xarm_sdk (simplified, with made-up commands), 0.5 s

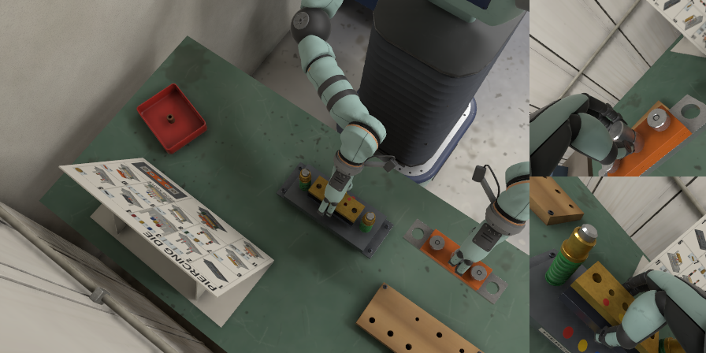R 603 61 63, 0 0 -100, 100 0 0, 48, tips 13 10 105, 18 70 105, 4 71 105. L 605 332 242, 8 0 -100, -100 0 -8, 16, tips 12 -25 104, 19 -55 105, 3 -51 105. Base. Camera 957 218 1303, -23 -25 -94, -60 79 -6
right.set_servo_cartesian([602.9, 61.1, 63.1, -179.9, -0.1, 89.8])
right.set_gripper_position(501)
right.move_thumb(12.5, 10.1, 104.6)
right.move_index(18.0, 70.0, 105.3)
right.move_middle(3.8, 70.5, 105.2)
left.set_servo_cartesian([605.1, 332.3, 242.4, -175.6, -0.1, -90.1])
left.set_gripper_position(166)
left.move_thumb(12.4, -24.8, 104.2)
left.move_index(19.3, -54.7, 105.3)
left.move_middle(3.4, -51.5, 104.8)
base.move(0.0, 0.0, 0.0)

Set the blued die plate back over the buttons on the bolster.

right.set_servo_cartesian([602.1, 60.5, 55.9, -180.1, -0.2, 89.8])
right.set_gripper_position(343)
right.move_thumb(15.5, 50.1, 90.6)
right.move_index(16.7, 42.9, 98.5)
right.move_middle(4.1, 54.5, 101.3)
left.set_servo_cartesian([602.9, 331.4, 250.3, -175.5, -0.1, -90.1])
left.set_gripper_position(6)
left.move_thumb(15.7, -50.1, 93.8)
left.move_index(17.2, -37.6, 98.7)
left.move_middle(3.9, -44.3, 101.4)
base.move(-0.1, 0.0, 0.0)
